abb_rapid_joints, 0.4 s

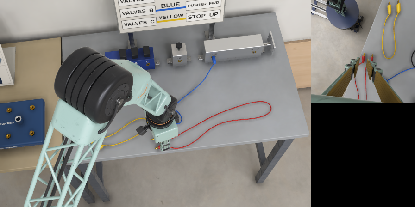R joints 42 37 124 0 19 -146, 494 -416 912, 0 0 -100, 97 24 0, 30. Torso joints 161. Camera -59 -397 2426, 43 -1 -90, -11 -99 -4
MoveAbsJ [41.9,37.1,124.1,0.1,18.7,-145.7], vmax, fine, tool0;
g_MoveTo 30.4;
Set_torso [160.7];

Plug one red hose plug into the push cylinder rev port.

MoveAbsJ [41.8,38.8,124.1,-0.6,17.0,-144.8], vmax, fine, tool0;
